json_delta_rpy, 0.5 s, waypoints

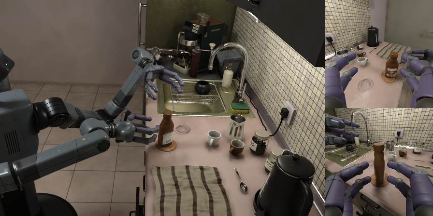R 401 534 120, 4 97 -25, 100 -5 0, 47, tips 22 -35 175, 22 31 174, -22 31 174, -22 -31 174. L 293 689 211, 96 -3 -26, -3 -100 0, 119, tips 22 69 176, 22 -69 176, -22 -69 176, -22 69 176. Camera 1255 -72 853, -68 52 -52, 58 82 7

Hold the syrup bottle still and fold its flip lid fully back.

{"right": {"position": {"x": 2.9, "y": 70.8, "z": -37.3}, "rotation": {"roll": -0.5, "pitch": 0.1, "yaw": 0.8}, "grip": 0.40, "thumb": {"thumb_x": 0.0, "thumb_y": -5.0, "thumb_z": 1.3}, "index": {"index_x": 0.0, "index_y": 8.6, "index_z": 1.5}, "middle": {"middle_x": 0.0, "middle_y": 8.6, "middle_z": 1.5}, "ring": {"ring_x": 0.0, "ring_y": -8.6, "ring_z": 1.5}}, "left": {"position": {"x": -0.2, "y": 0.2, "z": -0.2}, "thumb": {"thumb_x": -0.4, "thumb_y": -0.4, "thumb_z": -0.2}, "index": {"index_x": 0.0, "index_y": -0.9, "index_z": -0.2}, "middle": {"middle_x": 0.0, "middle_y": -0.4, "middle_z": -0.3}, "ring": {"ring_x": 0.0, "ring_y": 0.7, "ring_z": -0.2}}}
